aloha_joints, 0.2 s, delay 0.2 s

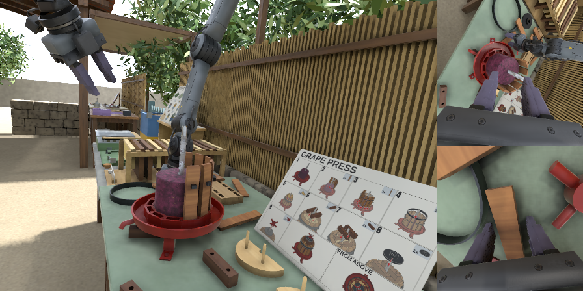R joints 23 9 -114 31 -7 -18 28, 264 -191 21, 20 -1 -98, -98 4 -20, 53. L joints 60 35 -88 81 -63 18 -91, 411 90 411, -33 -55 -77, -56 -54 63, 40. Torso joints 787. Base. Camera 228 695 396, -15 -97 -18, -99 14 9
[1.052, 0.611, -1.537, 1.417, -1.097, 0.313, -1.589, 0.42, 0.395, 0.163, -1.993, 0.533, -0.126, -0.312, 0.497, 0.56, 0.787, 0.000, 0.000, 0.000]

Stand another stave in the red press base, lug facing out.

[1.052, 0.610, -1.537, 1.417, -1.097, 0.313, -1.589, 0.42, 0.395, 0.163, -1.993, 0.534, -0.126, -0.312, 0.497, 0.15, 0.787, 0.000, 0.000, 0.000]
